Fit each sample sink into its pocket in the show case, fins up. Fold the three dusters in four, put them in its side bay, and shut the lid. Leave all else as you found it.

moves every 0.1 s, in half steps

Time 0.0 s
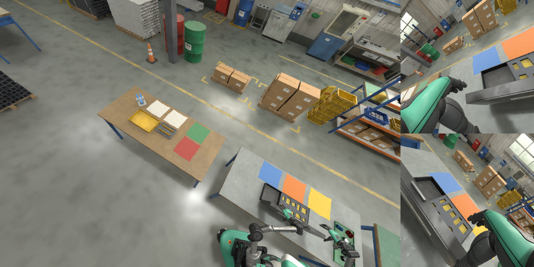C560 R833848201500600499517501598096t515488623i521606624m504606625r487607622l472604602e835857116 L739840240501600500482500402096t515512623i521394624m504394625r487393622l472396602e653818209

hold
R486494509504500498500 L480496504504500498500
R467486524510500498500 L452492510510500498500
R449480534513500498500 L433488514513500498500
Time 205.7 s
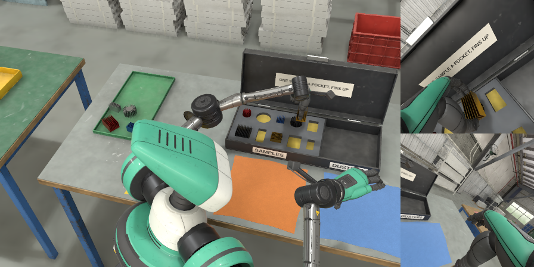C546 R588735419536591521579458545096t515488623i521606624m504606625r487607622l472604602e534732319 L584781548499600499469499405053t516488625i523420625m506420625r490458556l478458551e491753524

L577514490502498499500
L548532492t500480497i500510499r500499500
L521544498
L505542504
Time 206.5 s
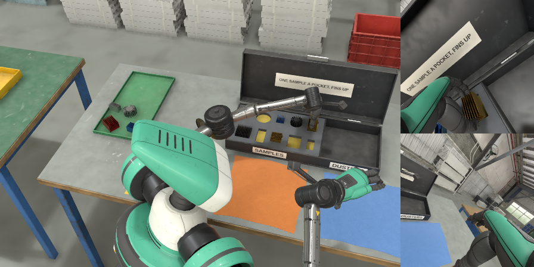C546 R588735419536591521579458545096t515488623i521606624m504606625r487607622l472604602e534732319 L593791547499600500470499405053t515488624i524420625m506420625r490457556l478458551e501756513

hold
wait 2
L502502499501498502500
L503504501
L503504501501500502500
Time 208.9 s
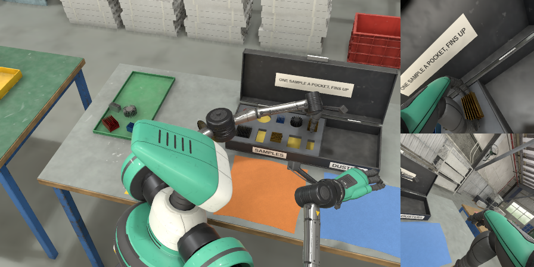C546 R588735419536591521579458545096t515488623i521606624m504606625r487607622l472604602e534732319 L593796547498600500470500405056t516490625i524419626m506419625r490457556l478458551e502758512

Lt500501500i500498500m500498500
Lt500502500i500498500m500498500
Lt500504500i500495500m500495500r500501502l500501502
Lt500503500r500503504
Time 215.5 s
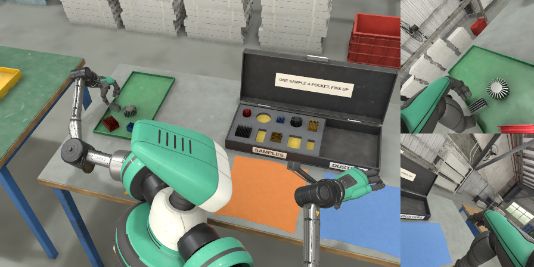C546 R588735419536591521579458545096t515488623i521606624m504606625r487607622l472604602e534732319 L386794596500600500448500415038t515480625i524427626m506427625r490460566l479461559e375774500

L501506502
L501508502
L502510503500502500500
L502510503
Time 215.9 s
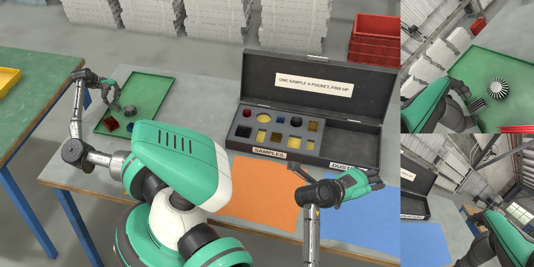C546 R588735419536591521579458545096t515488623i521606624m504606625r487607622l472604602e534732319 L387796597500600500447500415038t515480625i524427626m506427625r490460566l479461559e376775500

L502510503
L501510502
L501512502
L501512502
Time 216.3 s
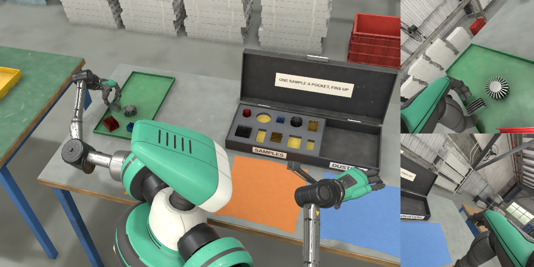C546 R588735419536591521579458545096t515488623i521606624m504606625r487607622l472604602e534732319 L387798598500600500447500415038t515480625i524427626m506427625r490460566l479461559e376775500

L501510502
L501510502
L500510500500502500500
L500510500
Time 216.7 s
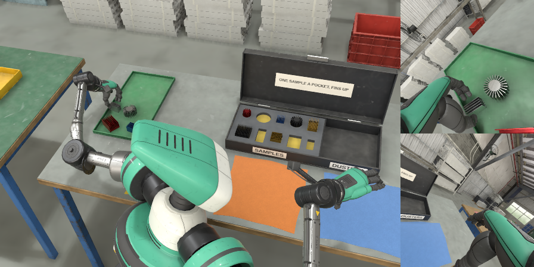C546 R588735419536591521579458545096t515488623i521606624m504606625r487607622l472604602e534732319 L387801598500600500446500416038t515480625i524427626m506427625r490460566l479461559e376776500

L500510500
L500512500
L500510500
L500510500
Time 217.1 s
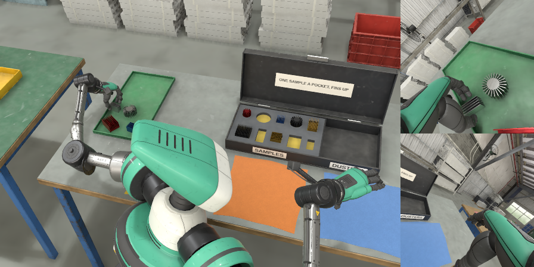C546 R588735419536591521579458545096t515488623i521606624m504606625r487607622l472604602e534732319 L387803598500600500446500416038t515480625i524427626m506427625r490460566l479461559e376777499

L500508500
hold
hold
Lt500498500i500502500m500501500
Lt500494500i500506500m500505500
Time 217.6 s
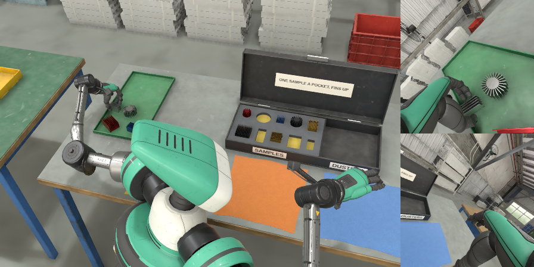C546 R588735419536591521579458545096t515488623i521606624m504606625r487607622l472604602e534732319 L387804598500600500446500416036t515479625i524428626m506428625r490460566l479461559e376777499

Li500506500m500505500
Lt500495500i500506500m500505500
Lt500495500i500506500m500505500
Lt500495500i500506500m500505500
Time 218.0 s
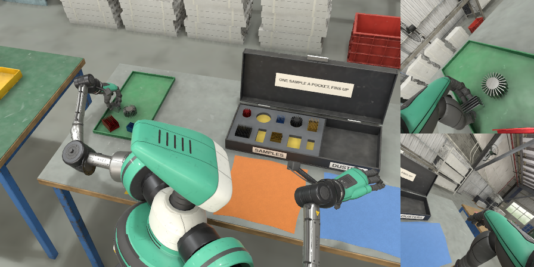C546 R588735419536591521579458545096t515488623i521606624m504606625r487607622l472604602e534732319 L387804598500600500446500416023t515473625i524436626m506435625r490460566l479461559e376777499

Lt500495500i499507500m500505500
Lt500498499i499503499m500501499
Lt501491497i499505498m500503498r500500499l500499499
Lt502485495i499507497m499505497r500500497l500500498
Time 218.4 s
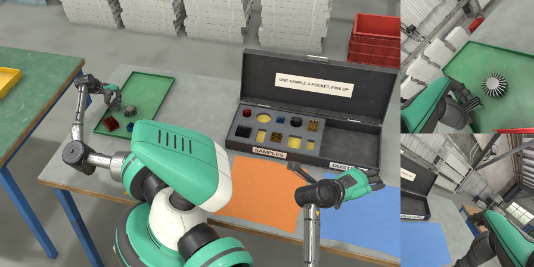C546 R588735419536591521579458545096t515488623i521606624m504606625r487607622l472604602e534732319 L387804598500600500446500416020t515472624i524437626m507436625r490460565l479461559e376777499

Lt502482495i499509497m499507498l501500497
Lr500500497l501499497
Lr500500497l501499497
Lm500507497r500500497
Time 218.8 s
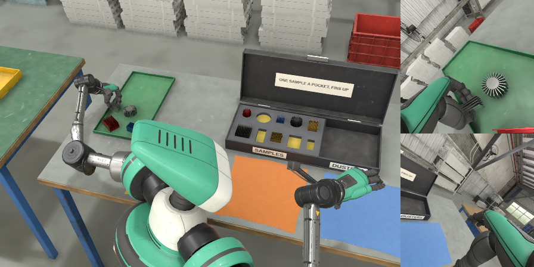C546 R588735419536591521579458545096t515488623i521606624m504606625r487607622l472604602e534732319 L387804598500600500446500416019t515471624i524437626m506436625r490460561l479460555e376777499

Lt501484495r500500497l500500498
hold
L500486500i498509497r500499497l500500498
L500466500
L503442498
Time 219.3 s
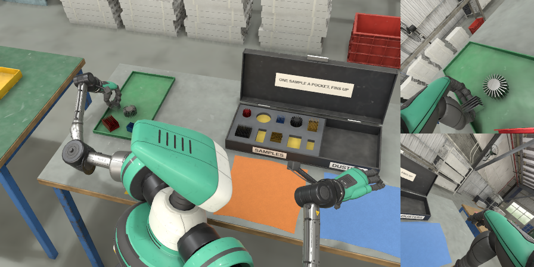C546 R588735419536591521579458545096t515488623i521606624m504606625r487607622l472604602e534732319 L387801598500600500446500416019t515471624i524437626m506436625r491459557l479460552e376776500

L509424496r499499499l500499499
L525430491500504500500
L545448485499508498500e503492508
L565468479499512498500r500499499l500499499e501502502
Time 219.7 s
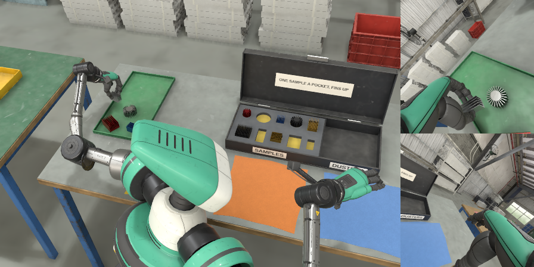C546 R588735419536591521579458545096t515488623i521606624m504606625r487607622l472604602e534732319 L393787596500600500444500417019t514471624i524437626m506437625r490458557l479459552e376772501

L581482473500514500500e499508496
L587488469500514500500
L587492469500514500500
L587490469499516498500
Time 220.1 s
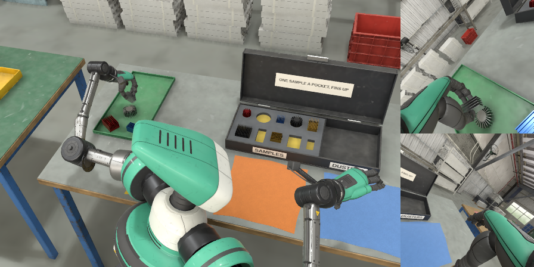C546 R588735419536591521579458545096t515488623i521606624m504606625r487607622l472604602e535733320 L411784590499600500436500423019t514471624i524437626m506437625r490457556l478458551e376773501

L587490469499516498500
L590490469499516498500
L588490470500516500500e507504514
L587490469500514500500
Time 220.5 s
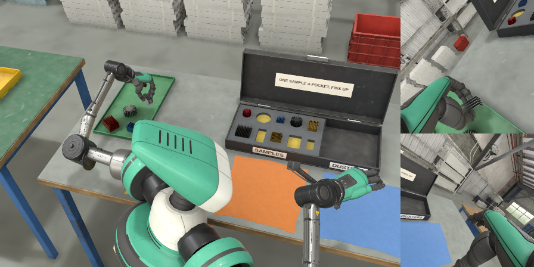C546 R588734419536591521579458545096t515488623i521606624m504606625r487607622l472604602e535733320 L430782583499600500427500432019t514471624i524437626m506437625r490457556l478458551e377773503

L587490469499514498500
L587490469499516498500
L588490470501516497500
L588490470502516499500
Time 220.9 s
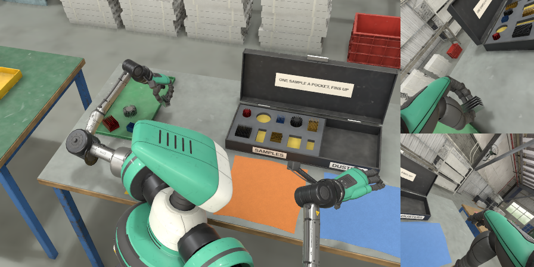C546 R588735419536591521579458545096t515488623i521606624m504606625r487607622l472604602e535733320 L449780576500600500420500440019t514471624i524437626m506437625r490457556l478458551e379771508

L587492469500516500500e522494536
L588494466499518498500e525494538
L588496466499520498500e528488539
L588500466500520500500e531488539
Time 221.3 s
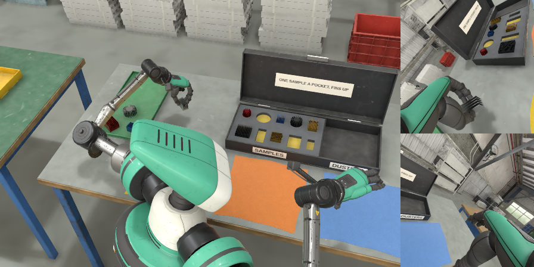C546 R588735419536591521579458545096t515488623i521606624m504606625r487607622l472604602e534732319 L468779569500600500412500452019t514471624i524437626m506437625r490457556l478458551e385769516

L589498468500520500500
L588496466500520500500
L587496464499520498500
L587496464501520497500
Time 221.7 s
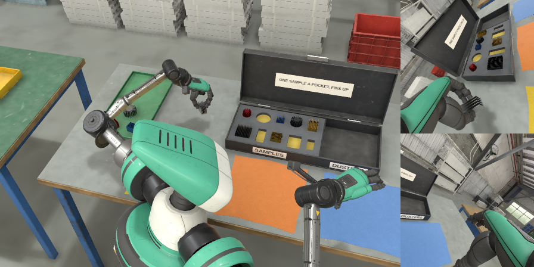C546 R588734419536591521579458545096t515488623i521606624m504606625r487607622l472604602e535733320 L487779561500600500406500466019t514471624i524437626m506437625r490457556l478458551e394765526

L586498467502520499500
L587498469500520500500
L588498466500520500500
L588496466499520498500
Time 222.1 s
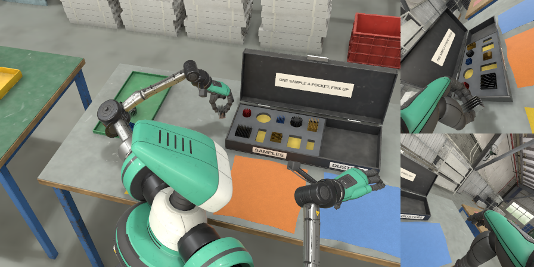C546 R588735419536591521579458545096t515488623i521606624m504606625r487607622l472604602e535733320 L506779554499600500402499480019t514471624i524437626m506437625r490457556l478458551e406761535

L588496466501520497500
L588498466502520499500
L588498466500518500500e573482526
L588498466499516498500t503484495
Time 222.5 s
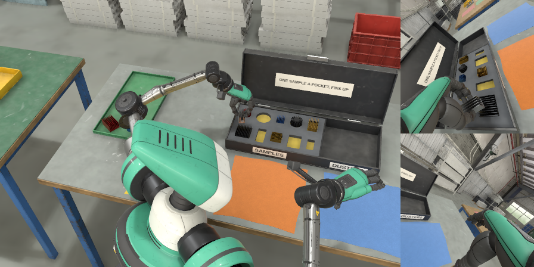C546 R588734419536591521579458545096t515488623i521606624m504606625r487607622l472604602e534732319 L525778546499600500400499495019t514471624i524437626m506437625r490457556l478458551e423758541

L586500467501516497500
L586504467502516499500
L588502466502514499500
L588502466499514498500
